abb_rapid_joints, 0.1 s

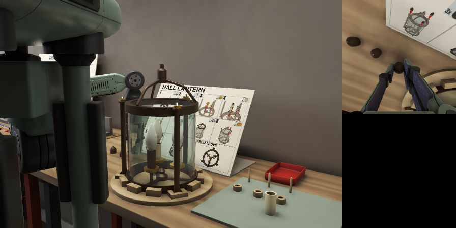R joints -45 98 80 108 79 97 -55, 689 -81 48, 0 0 -100, -16 -99 0, 23. Torso joints 609. Base. Camera -378 -348 367, 98 12 -18, 12 -99 0
MoveAbsJ [-44.5,97.6,79.8,107.5,79.5,97.5,-55.2], vmax, fine, tool0;
g_MoveTo 22.9;
Set_torso [609.3];
Set_base [0.0,0.0,0.0];

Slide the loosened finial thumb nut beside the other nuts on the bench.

MoveAbsJ [-45.1,96.0,81.6,108.0,81.6,96.3,-50.7], vmax, fine, tool0;
g_MoveTo 18.3;
Set_base [-0.2,0.0,0.0];
